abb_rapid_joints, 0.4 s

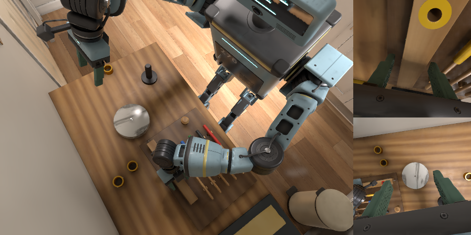R joints 145 21 -89 56 -83 102 39, 619 -190 422, 30 0 -95, -6 -100 -2, 70. L joints 113 14 -104 67 -103 98 -42, 598 179 44, 3 46 -88, -100 9 1, 58. Torso joints 434. Base. Camera 692 192 925, -29 -24 -93, -73 68 5
T_ROB_R: MoveAbsJ [144.8,20.8,-88.5,55.9,-82.7,102.5,39.4], vmax, fine, tool0;
T_ROB_R: g_MoveTo 69.7;
T_ROB_L: MoveAbsJ [112.8,13.6,-104.1,66.9,-103.1,97.7,-41.7], vmax, fine, tool0;
T_ROB_L: g_MoveTo 57.5;
Set_torso [433.8];
Set_base [0.0,0.0,0.0];

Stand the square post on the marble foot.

T_ROB_L: MoveAbsJ [111.4,13.3,-104.7,66.1,-104.0,96.3,-41.5], vmax, fine, tool0;
Set_base [0.0,-0.1,0.0];
